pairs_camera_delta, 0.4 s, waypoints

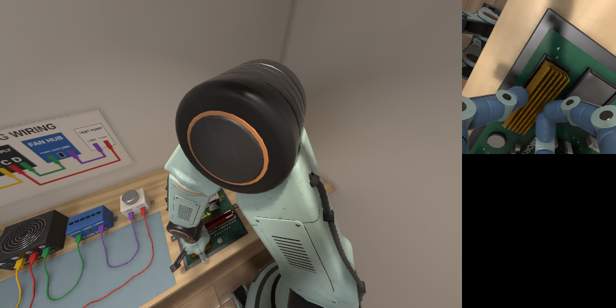R -117 351 579, 0 71 70, -52 -60 61, 14, tips 0 -20 145, 3 11 142, -7 11 142. Base. Camera 697, 0 -71 -70

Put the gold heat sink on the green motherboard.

position x=+0 y=+10 z=+9 rotation rx=-0.1 ry=+0.1 rz=+0.0 grip=+3 thumb thumb_x=+0 thumb_y=+30 thumb_z=-18 index index_x=-21 index_y=-21 index_z=-22 middle middle_x=+23 middle_y=-20 middle_z=-22 | base forward=+0 left=+0 turn_left=+0.0
